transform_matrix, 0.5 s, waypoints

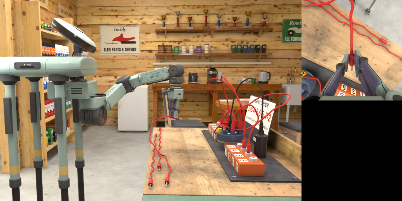R 652 131 157, -3 -2 -100, -48 87 0, 15. Base. Camera 563 -1467 432, -3 99 -12, 100 3 0
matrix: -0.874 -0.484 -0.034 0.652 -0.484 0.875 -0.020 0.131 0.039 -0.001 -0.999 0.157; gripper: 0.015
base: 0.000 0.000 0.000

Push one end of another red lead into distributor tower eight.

matrix: -0.545 -0.743 -0.388 0.664 -0.603 0.669 -0.434 0.073 0.582 -0.003 -0.813 0.170; gripper: 0.000
